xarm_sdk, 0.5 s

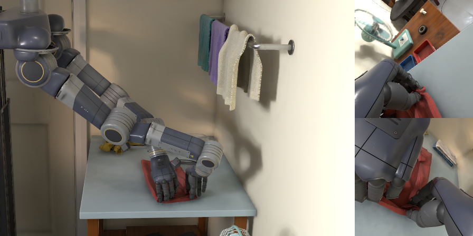R 574 -187 19, -1 9 -100, -12 99 9, 0, tips 16 40 125, 22 55 126, 4 52 126, -13 47 121, -28 49 109. L 472 -204 17, 17 10 -98, -12 99 8, 0, tips 13 -39 125, 22 -51 126, 4 -51 127, -12 -47 122, -28 -49 109. Base. Camera 312 -1672 740, 13 95 -29, 99 -12 5
right.set_servo_cartesian([574.0, -186.7, 18.7, 174.8, 0.2, -173.0])
right.set_gripper_position(0)
right.move_thumb(15.7, 39.9, 124.7)
right.move_index(21.8, 54.7, 126.5)
right.move_middle(3.8, 51.9, 125.5)
right.move_ring(-12.7, 46.7, 121.4)
right.move_little(-27.7, 48.8, 109.5)
left.set_servo_cartesian([471.8, -203.7, 17.3, 175.1, 10.1, -173.7])
left.set_gripper_position(0)
left.move_thumb(13.4, -38.8, 124.5)
left.move_index(21.9, -51.4, 126.0)
left.move_middle(3.7, -51.2, 126.5)
left.move_ring(-12.2, -47.4, 121.7)
left.move_little(-27.9, -48.8, 109.2)
base.move(0.0, 0.0, 0.0)

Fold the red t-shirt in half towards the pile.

right.set_servo_cartesian([570.9, -172.1, 60.7, 177.7, -0.2, -173.0])
right.move_thumb(19.4, 72.9, 108.0)
right.move_index(19.3, 34.2, 117.2)
right.move_middle(4.5, 42.2, 120.6)
right.move_ring(-12.7, 46.6, 121.4)
right.move_little(-27.3, 49.2, 109.4)
left.set_servo_cartesian([470.5, -187.9, 61.7, 177.5, 10.1, -173.3])
left.move_thumb(19.0, -72.8, 107.4)
left.move_index(18.8, -31.2, 116.5)
left.move_middle(4.7, -39.7, 120.4)
left.move_ring(-12.1, -47.8, 121.9)
left.move_little(-27.8, -49.6, 109.2)
base.move(-0.2, 0.1, 0.0)
